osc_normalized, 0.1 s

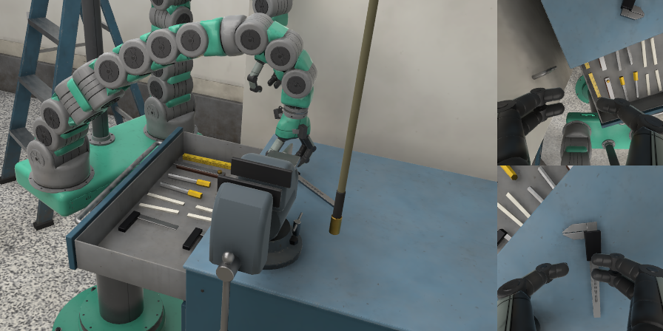R 659 65 154, -1 -1 -100, 28 96 -1, 29, tips 0 -24 129, 12 23 131, -12 22 131. L 460 202 260, 1 0 -100, -3 -100 0, 42, tips 0 30 130, 12 -29 131, -12 -29 131. Camera 1395 -989 917, -54 66 -52, 75 66 6

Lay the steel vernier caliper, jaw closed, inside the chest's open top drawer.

[0.046, 0.026, -0.005, -0.002, 0.003, 0.022, 0.54, 0.000, 0.000, 0.000, 0.000, 0.000, 0.000, 0.000, 0.000, 0.000, 0.000, 0.000, 0.000, 0.000, 0.000, 0.000, 0.33, 0.000, 0.000, 0.000, 0.000, 0.000, 0.000, 0.000, 0.000, 0.000]
